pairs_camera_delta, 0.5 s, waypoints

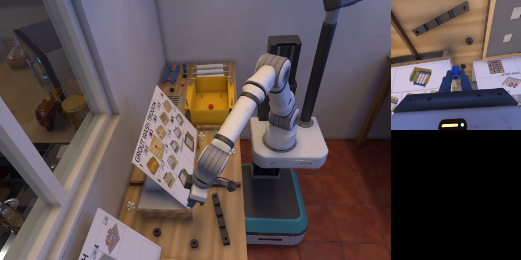R -13 233 898, -27 67 69, -14 68 -72, 20. Base. Camera 964, -8 -74 -67

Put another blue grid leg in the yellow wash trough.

position x=+65 y=-88 z=+76 rotation rx=-3.2 ry=-30.4 rz=-29.1 grip=-20
